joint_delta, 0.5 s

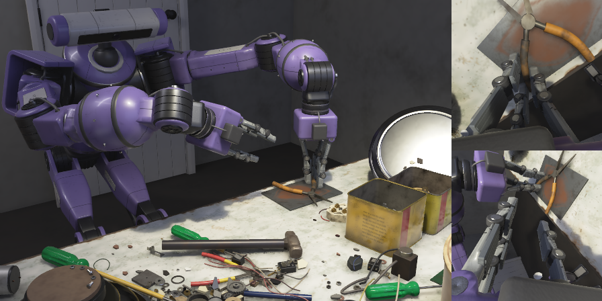R joints 125 45 -59 55 -46 75 -156, 758 119 145, -17 85 -50, 9 -49 -87, 40. L joints 135 75 -91 72 103 -88 -4, 753 301 26, 0 0 -100, -50 -87 0, 9. Torso joints 158. Camera 1598 -475 505, -80 50 -34, 53 85 -2

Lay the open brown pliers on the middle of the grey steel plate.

R500499500501499498501500 L500502501500499498499525
